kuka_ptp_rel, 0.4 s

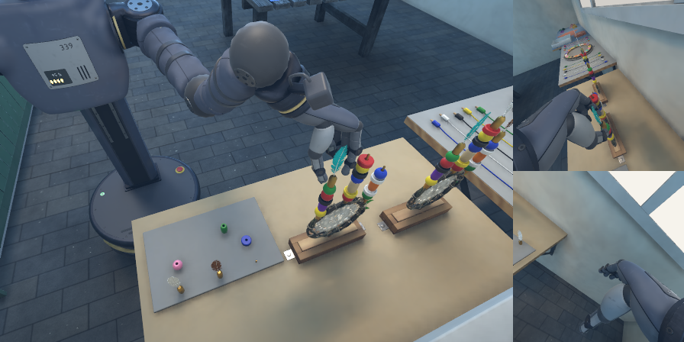R joints 99 51 -67 108 -107 95 -127, 540 -220 1035, 0 0 -100, 100 0 0, 96, tips 15 -12 123, 21 106 124, 4 106 125, -13 107 122, -28 104 102. L joints 78 12 -4 57 -28 -106 71, 710 416 1025, 35 -1 -94, -3 -100 -1, 16, tips 15 -25 124, 15 -68 126, 7 -44 70, -10 -41 64, -22 -39 58. Torso joints 550. Base. Camera 907 179 1362, -57 27 -77, 41 91 2

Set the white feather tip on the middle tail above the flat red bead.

L: PTP_REL {A1 -0.57, A2 0.15, A3 0.06, A4 1.58, A5 -0.01, A6 -0.89, A7 -0.50}
L: GRIP(16.4)
L: SET_middle({middle_x -0.5, middle_y 0.1, middle_z 4.4})
L: SET_ring({ring_x 0.1, ring_y 0.8, ring_z 1.6})
